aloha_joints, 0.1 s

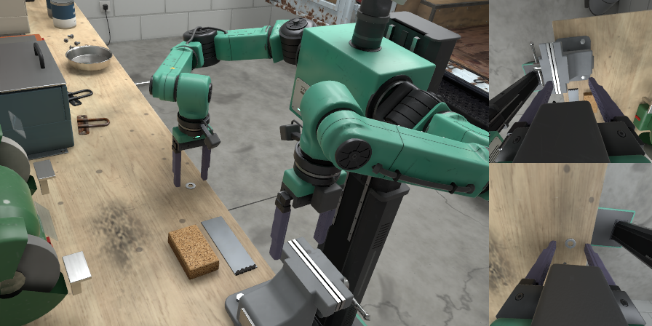R joints 70 45 -73 103 -103 96 -34, 394 -103 25, 0 0 -100, -100 0 0, 58. L joints 135 73 -118 95 -76 103 -69, 398 302 195, 0 0 -100, 100 0 0, 72. Torso joints 770. Camera 761 672 696, -45 -68 -58, -87 48 10
[2.353, 1.266, -2.067, 1.664, -1.327, 1.803, -1.201, 0.90, 1.227, 0.782, -1.280, 1.805, -1.798, 1.668, -0.594, 0.72, 0.770]

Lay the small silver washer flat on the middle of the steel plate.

[2.353, 1.265, -2.067, 1.663, -1.327, 1.803, -1.201, 0.90, 1.218, 0.782, -1.287, 1.801, -1.807, 1.657, -0.596, 0.52, 0.770]
